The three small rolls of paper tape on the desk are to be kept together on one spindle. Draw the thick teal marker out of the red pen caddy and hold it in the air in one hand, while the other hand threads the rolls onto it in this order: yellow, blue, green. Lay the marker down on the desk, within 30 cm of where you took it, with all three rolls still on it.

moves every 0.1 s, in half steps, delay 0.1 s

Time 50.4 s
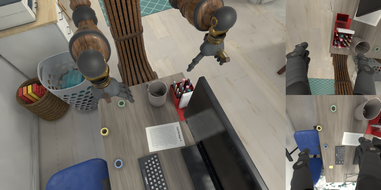C562 R463640316500600500595500531126t500425645i523574647m500574647r477574647e437605395 L564651364500600500405500469126t500576645i523426647m500426647r477426647e540619442

hold
Li500498499r500498499
Li500490495r500490495
Li500486493r500486493
Li500480489r500480489
Li500485491r500485491
Li500487491r500487491
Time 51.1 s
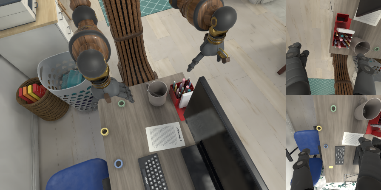C562 R463640316500600500595500531126t500425645i523574647m500574647r477574647e437605395 L564651364500600500405500469126t500576645i523409638m500426647r477409638e540619442

Li500491492r500491492
hold
hold
Ri500503499r500503499
Ri500511495r500511495 Li500499500r500499500
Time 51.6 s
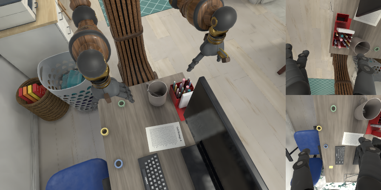C562 R463640316500600500595500531126t500425645i523574647m500574647r477574647e437605395 L564651364500600500405500469126t500576645i523398629m500426647r477398629e540619442

Ri500517491r500517491 Li500500501r500500501
Ri500521487r500521487 Li500500501r500500501
Ri500517489r500517489
Ri500512492r500512492
Ri500508494r500508494 Li500499499r500499499
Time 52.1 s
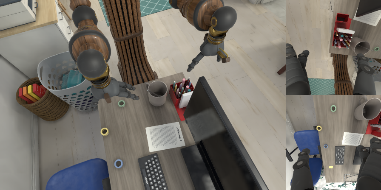C562 R463640316500600500595500531126t500424645i523597634m500574647r477597634e437605395 L564651364500600500405500469126t500576645i523398630m500426647r477398630e540619442

hold
Rt500501500m500499500 Lt500499500m500501500
R498498500500502500500t500509500m500491500 Lt500491500m500509500
R498498500500504500500t500512500m500488500 L498502500t500488500m500512500
R496498499501508498500t500511500m500489500 L498504500498504500500t500489500m500511500
R490500500501514496500t500509499m500490499 L498508499494506501500t500491499m500511499
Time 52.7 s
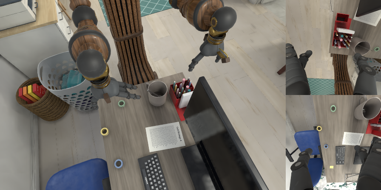C562 R463640316500600500596500529112t500433646i523603629m500564647r477603629e437605395 L564651364500600500405500469113t500566646i523399630m500436647r477399630e540619442

R485500499502522493500t500507499m500489499 L495510497492508502500t500493500m500511500
R481502499504530493500t500507500m500489500 L495514495492510502500t500494500m500511500
R479502497504532493500t500507500m500488500 L494514493490510502500t500494500m500512500
R479502499504534493500t500507500m500487500 L493516496491512504500t500493499m500512500
R479500499506534490500t500508500m500488500 L495516495491512504500t500492499m500512500
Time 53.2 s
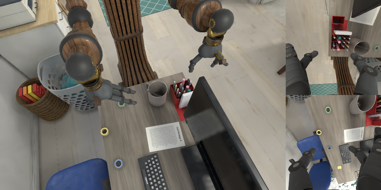C562 R459641315507600502600493505086t500443645i523603629m500547647r477603629e433605394 L563655362498600493403496478087t500557646i523399630m500452647r477399630e540622445

R479500499506534490500t500508500m500495500 L495516495488512503500t500492499m500512500
R479500497506534492500t500509500m500495500 L495516495488512503500t500491500m500512500
R479498497506534492500t500509500 L493516496490510502500t500491500m500512500
R479498497506534492500t500510500 L494514493490510502500t500490500m500512500
R479498497506534492500t500499500m500498500 L492516494488512503500t500491500m500512500
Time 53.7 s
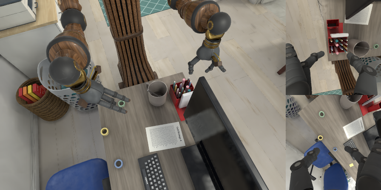C562 R453641315516599505595486472065t500454645i523603629m500538647r477603629e425606392 L561659361493598484401492489058t500546645i523399630m500470647r477399630e540625448

R479498497506534492500t500506499i500498501m500487498r500498501 L493518496488512503500t500489500m500510500
R479496497506534490500t500503500i500500499m500500501r500500499 L493516498491512504500t500488500m500505500
R479496497506534490500i500501499m500502500r500501499 L495516497491512504500t500488500m500504500
R479496497508534492500t500503500 L493518496490510502500t500488500m500502500
R479496497508534492500m500503500 L491516496490510502500t500488500
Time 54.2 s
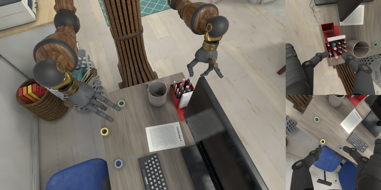C562 R448640314525597504579482442058t500459645i523603629m500535647r477603629e418607392 L559664359488596476401488501033t500531645i523399630m500481647r477399630e541628452

R479494497508532492500 L493514496488512503500t500497499i500499499m500506498r500499499
R477494498508532492500 L493516496488512503500t500490496i500502501m500518493r500502501
R477492498508534492500 L493516498488512503500t500498499i500499499m500502499r500499499
R477492498510534491500 L493516498488510503500t500492498i500500499m500507497r500500499
R477492498510532491500 L493516496490510502500t500500502i500496496m500490504r500496496
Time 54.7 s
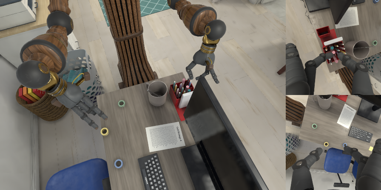C562 R442639313533594503555483418058t500461645i523603629m500537647r477603629e411607392 L557668357483593467402487514012t500521643i523402633m500491643r477402633e541630456

R477492498510532491500 L493518496490512502500t500500501i500497497m500499501r500497497
R477492498510534491500 L493518496490512502500t500501502i500493494m500492503
R479490497511534493500 L493518498490510502500
R477488498511532493500 L493520498490508502500i500496496m500495501
R477490498510532491500 L494522501
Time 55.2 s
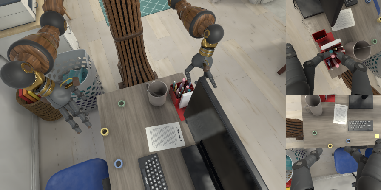C562 R436636311540591500526489404058t500461645i523603629m500537647r477603629e403607393 L555674356477589461404486525019t500520645i523398629m500484646r477402634e541632459

R477490498510532491500 L496522501496502501500
R481492499508528492500 L498520499i500496497
R483492498507522494500 L500516500i500496496
R489494499505516497500 L500512500
R494494500503508497500 L500506502i500496497
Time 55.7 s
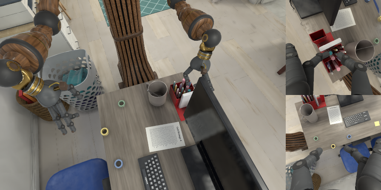C562 R431634311546589497500496400058t500461645i523603629m500537647r477603629e397607394 L554679356476588459405486527020t500520645i523400631m500482646r477402634e541633461

R496498501501504498500 L500502502i500498498
Li500496497
Li500499499
hold
hold
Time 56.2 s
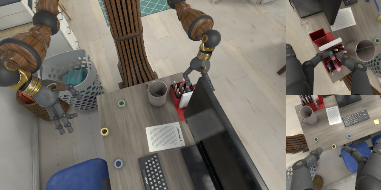C562 R430634310547588496497497400058t500461645i523603629m500537647r477603629e395607395 L554680356476588459405486527020t500520645i523398629m500482646r477402634e541633461

L500502500i500498498
L500504500
L500510500500502500500
L500518500
L500524502
